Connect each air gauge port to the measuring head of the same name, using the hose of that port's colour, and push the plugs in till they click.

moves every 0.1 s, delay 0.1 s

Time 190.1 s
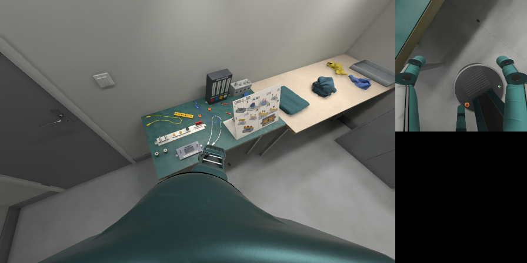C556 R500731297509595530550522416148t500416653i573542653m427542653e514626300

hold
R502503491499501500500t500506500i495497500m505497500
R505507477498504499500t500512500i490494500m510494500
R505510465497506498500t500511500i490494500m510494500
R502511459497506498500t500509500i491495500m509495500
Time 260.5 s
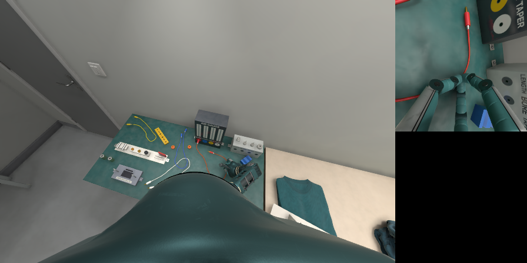C556 R552721329492577563581468549000t500494654i508504655m494504654e524643265

Rt500506497i490494495m507496496
Rt500510495i485491492m512493493
Rt500513493i481489489m515491490
hold
hold
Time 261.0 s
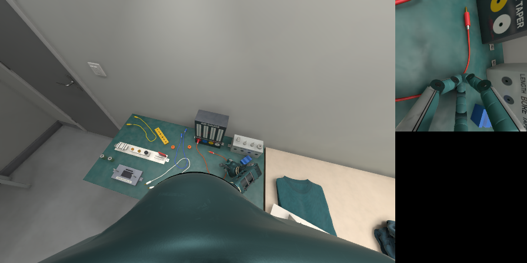C556 R552721328492577563581468549000t500495654i507504655m494504654e524643265

hold
R500503501
R500500499
R501497494
R501495488
R501495490t500512494i484491490m514492492
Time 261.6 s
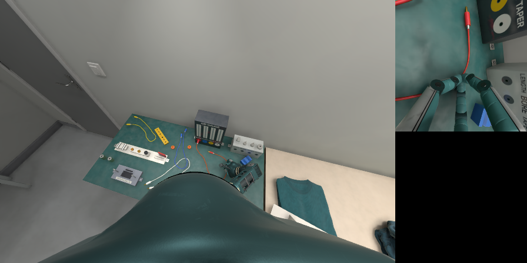C556 R552720326492577563581468549000t500494654i506504655m494504654e522643262

Rt500513493i483490489m515491491
hold
Rt500501498i497498497m503498498
hold
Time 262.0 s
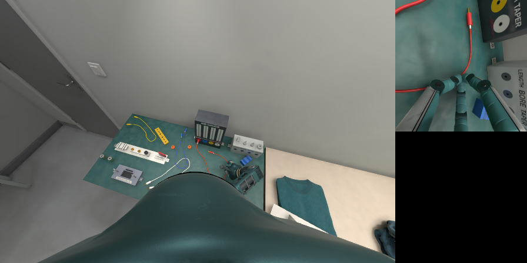C556 R552719324492577563581468549000t500494654i506504655m494504654e521644262

Rt500502498
Rt500505498i494496496m506497497
Rt500505498
hold
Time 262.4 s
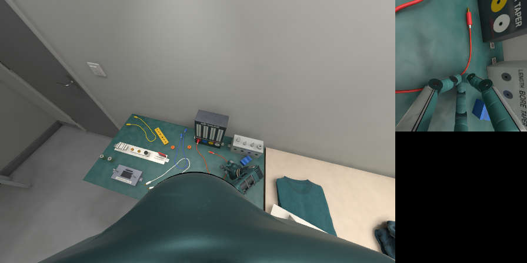C556 R552719324492577563581468549000t500493654i507504655m493504654e521644261

hold
hold
hold
hold
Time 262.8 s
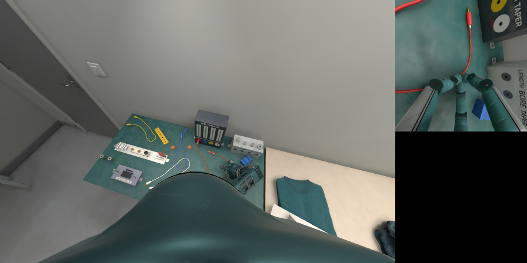C556 R552719324492577563581468549000t500493654i507504654m493504654e521644261

Rt500504498i495497497m505497497
hold
hold
Ri494497497
hold
Rm505497497
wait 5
Ri494497496
hold
Rt500503497
Rt500504497
Ri493496496m506497496
hold
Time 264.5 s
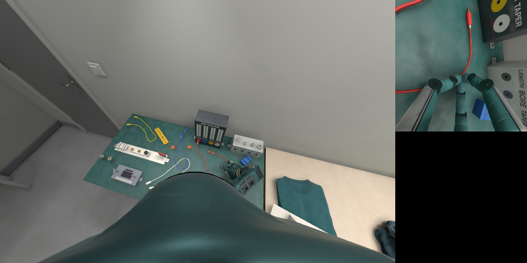C556 R552719324492577563581468549000t500493653i507504654m493504654e521644261

R500501500
R499503500
R499504500
R499504499
R499503494501500500500
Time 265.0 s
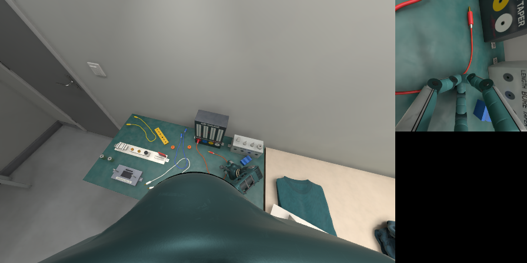C556 R552721324492577563581468549000t500493653i507504654m493504653e521644261

R499501488501501500500t500508497i489494495m508495496
R498501481501502500500t500512495i485491492m512493493
R498501476500502500500t500513494i483490491m514492492
R498501474500502500500t500513494m515492492
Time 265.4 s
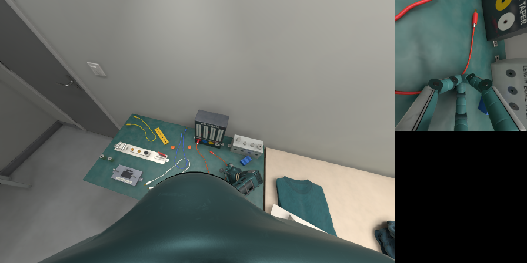C556 R552721319494576565582467547000t500494653i506504654m494504653e519645258

R498501473499503501500
R498501472499503501500
R498501472499503500500
R498501473500503500500t500514494i483490490m515491491
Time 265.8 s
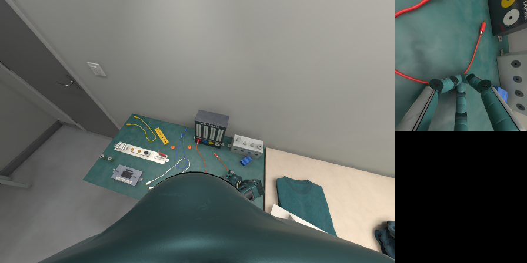C556 R551721309495576565583468545000t500494654i506504655m494504654e513647252

R498501472500503500500
R498501473
R498502474499502500500t500514493i483490489
R498502478499502500500
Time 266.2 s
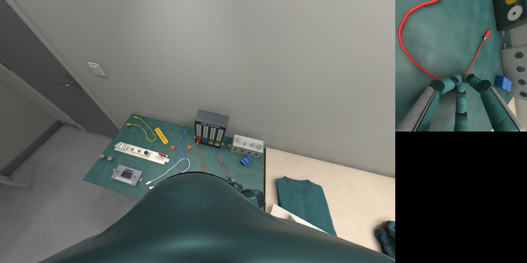C556 R550721297498576565585467541000t500494655i506504655m494504654e508648248

R499502482499502500500
R499502488
hold
hold
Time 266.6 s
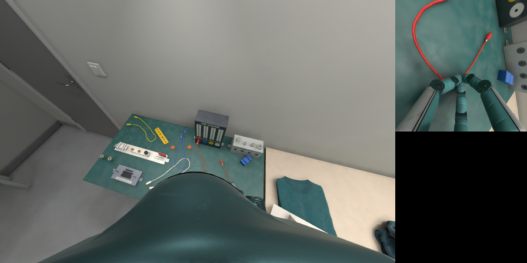C556 R550721291499576565586467539000t500494654i506504655m494504654e505649246

hold
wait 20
R499489502t500511493i485491490m513492491
R498477509t500500496i496498494m503498495
R496474524t500485499i510506497m490506498
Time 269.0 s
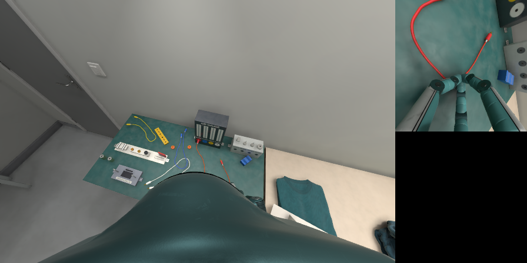C556 R549719291499576565586467539000t500494654i506504655m494504654e504649246

R492480536t500483499i515509498m485509499
R491490542499499500500t500485500
R491497543497497500500
R494501536493493500500t500497500
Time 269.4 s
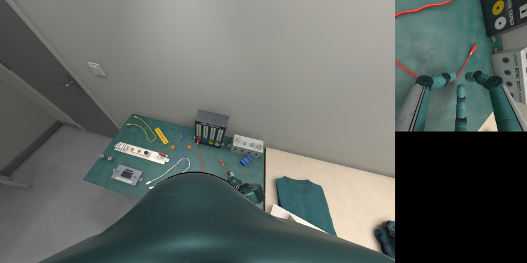C556 R547711305499577564586468540026t500477653i518510652m482511652e504649248

R495502529490490500500i502501500
R496502524489488500500
R496503523489488499500
R496504522491491498500
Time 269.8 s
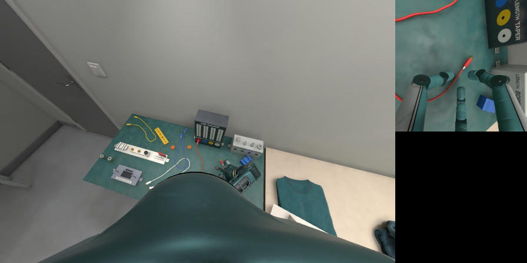C556 R544712318492585552579474555034t500475653i522513652m478512652e512647257

R496504521494494499500
R497502512497497500500
R499500504499499500500
hold
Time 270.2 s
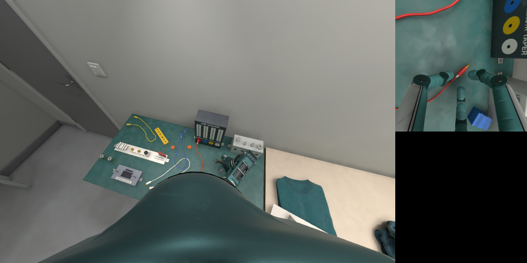C556 R543713325488590542573479565034t500475653i522513652m478513653e518644266

hold
hold
R499503505496498497500
R498506509491497494500
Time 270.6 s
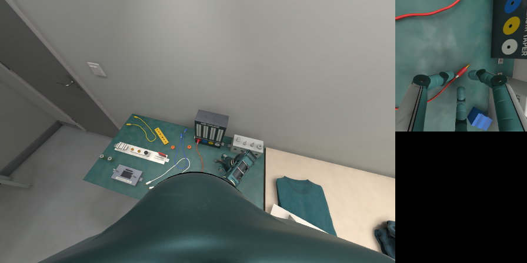C556 R543713326488590542573479565034t500475653i522513652m478513653e518644266

R498506509487496492500
R498506507486495492500
R498509505489496494500
R499513503494498496500t500503500i498499500m503499500
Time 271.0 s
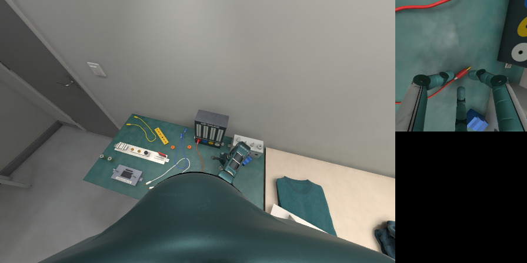C556 R542716328496596526567484573034t500475653i522513652m478513653e519641274

R500513501t500505500i496498500m504497500
R500510500t500505500
R500506500t500505500i500500501m505497500
Rt500505500i501500500m505497500
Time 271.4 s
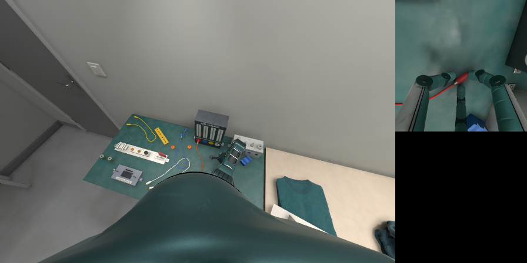C556 R542721329499598521565485575027t500479652i520512652m482511653e520638279

Rt500505500m505497500
Rt500505500m505497500
Rt500504501i501500501m501500500
Rt500501499i497498499m504498497
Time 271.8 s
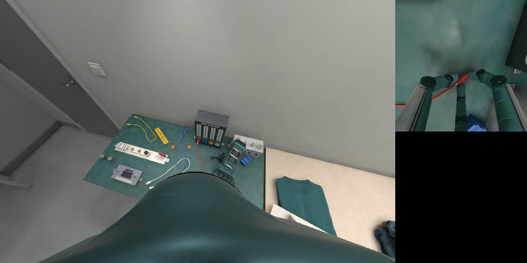C556 R542721330498598521565485575021t500485652i521512652m486508653e521638280

Rt500504497i493496497m508495495
hold
Rm507496497
R500501498i494497499
